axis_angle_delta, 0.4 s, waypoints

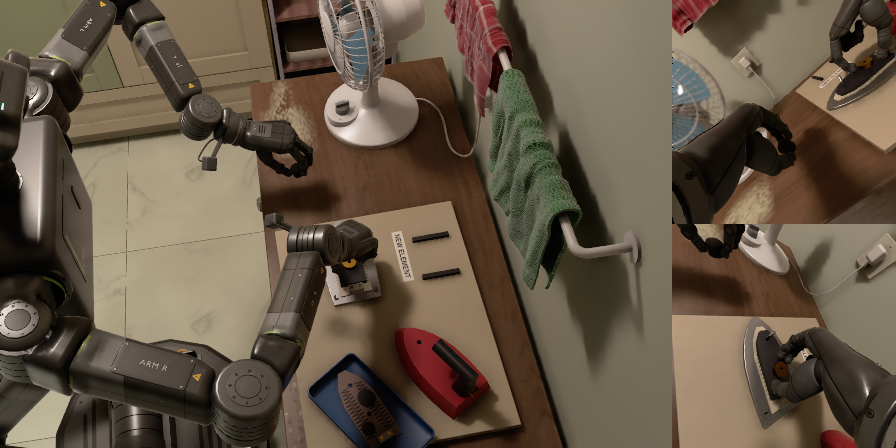R 518 -13 53, 0 0 -100, 71 70 0, 34, tips 14 22 124, 24 71 125, 7 72 125, -10 40 66, -22 40 58. L 455 214 72, 36 -8 -93, -90 21 -37, 20, tips 15 -29 124, 23 -62 126, 6 -65 126, -10 -41 64, -21 -39 58. Camera 421 -836 1343, 6 58 -82, 98 -19 -6

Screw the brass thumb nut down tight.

right position: 0.2 -0.1 0.0; rotation: 0.00 0.00 1.00 35.3; gripper: 3.4; thumb: 0.0 0.0 0.0; index: 0.0 -0.1 0.0; middle: 0.0 -0.1 0.0; ring: 0.0 0.0 0.0; little: 0.1 -0.1 0.2
left position: 0.0 0.0 0.0; rotation: -0.69 -0.62 -0.37 0.2; gripper: 1.6; thumb: 0.0 -0.3 -0.1; index: 0.0 0.1 0.0; middle: 0.0 0.3 -0.1; ring: 0.0 0.0 0.0; little: 0.0 0.0 0.0
